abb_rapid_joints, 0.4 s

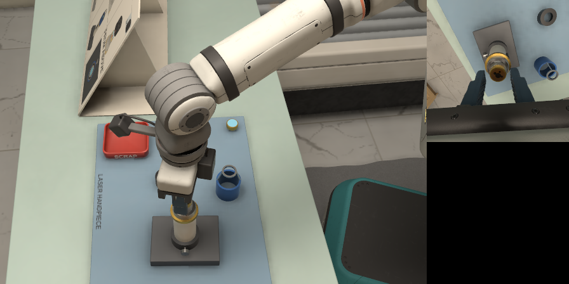R joints -46 54 53 0 73 -141, 555 509 172, 0 0 -100, 12 -99 0, 36. Torso joints 557. Camera 403 920 880, 16 -59 -79, -96 -29 3
MoveAbsJ [-45.8,54.2,53.4,-0.1,72.6,-140.9], vmax, fine, tool0;
g_MoveTo 35.6;
Set_torso [557.5];

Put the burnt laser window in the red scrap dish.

MoveAbsJ [-45.8,54.4,54.1,-0.1,71.6,-140.9], vmax, fine, tool0;
g_MoveTo 0.0;
